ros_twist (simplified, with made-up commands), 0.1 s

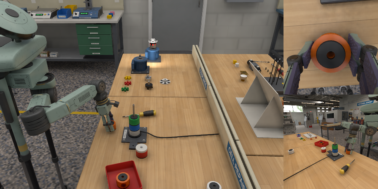R 579 -26 25, 23 -2 -97, -7 -100 0, 55. Base. Camera 838 -1132 848, -7 87 -49, 100 7 -2

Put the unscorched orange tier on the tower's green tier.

twist: {linear: {x: 0.001, y: -0.001, z: 0.020}, angular: {x: 0.00, y: 0.00, z: 0.00}}
gripper: {position: 0.049}
cmd_vel: {linear: {x: 0.000, y: 0.000}, angular: {z: 0.00}}
